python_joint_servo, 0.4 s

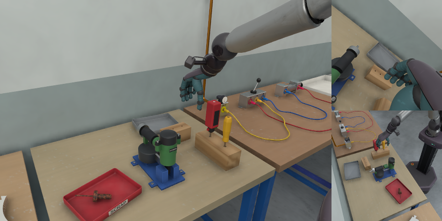R joints 32 23 12 96 -16 25 15, 580 -204 1117, 1 -1 -100, 90 -43 1, 68, tips 15 4 125, 21 87 125, 4 87 125, -12 88 122, -28 90 109. Torso joints 748. Camera 234 522 1455, 48 -77 -42, -84 -53 2
arm.servo_j([0.553, 0.394, 0.209, 1.671, -0.278, 0.442, 0.270])
arm.gripper.move(0.068)
arm.move_thumb(0.015, 0.004, 0.125)
arm.move_index(0.021, 0.087, 0.125)
arm.move_middle(0.004, 0.087, 0.125)
arm.move_ring(-0.012, 0.088, 0.122)
arm.move_little(-0.028, 0.090, 0.109)
torso.move(0.748)

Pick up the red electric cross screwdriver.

arm.servo_j([0.851, 0.497, 0.325, 1.543, -0.130, 0.482, -0.060])
arm.gripper.move(0.067)
arm.move_thumb(0.015, 0.005, 0.124)
arm.move_index(0.021, 0.086, 0.125)
arm.move_ring(-0.012, 0.087, 0.122)
arm.move_little(-0.028, 0.089, 0.108)
